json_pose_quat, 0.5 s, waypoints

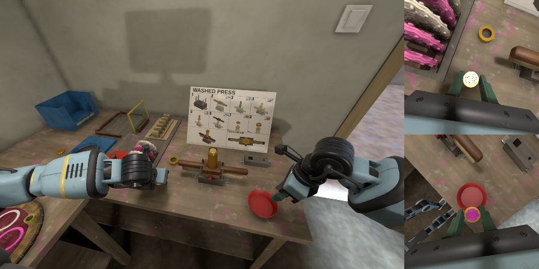R 479 -173 921, 13 22 -97, 86 -51 0, 35. L 505 245 852, 47 4 -88, 9 -100 1, 35. Base. Camera 177 15 1369, 77 14 -63, 18 -98 0
{"right": {"position": [0.479, -0.173, 0.921], "rotation": [0.066, -0.861, -0.492, -0.113], "gripper": 0.035}, "left": {"position": [0.505, 0.245, 0.852], "rotation": [0.007, -0.969, -0.045, -0.244], "gripper": 0.035}, "base": [0.000, 0.000, 0.000]}

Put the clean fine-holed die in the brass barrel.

{"right": {"position": [0.478, -0.173, 0.921], "gripper": 0.022}, "left": {"position": [0.527, 0.094, 0.978], "rotation": [0.008, -0.969, -0.045, -0.243], "gripper": 0.021}}
